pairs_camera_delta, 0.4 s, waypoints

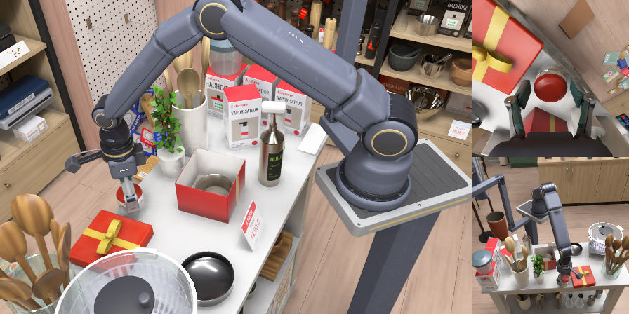R -233 83 961, 0 73 68, -35 -64 68, 71. Camera 761, 0 -73 -69

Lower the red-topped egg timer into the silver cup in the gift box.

position x=+0 y=-1 z=-1 rotation rx=+0.0 ry=-0.1 rz=+0.1 grip=-29
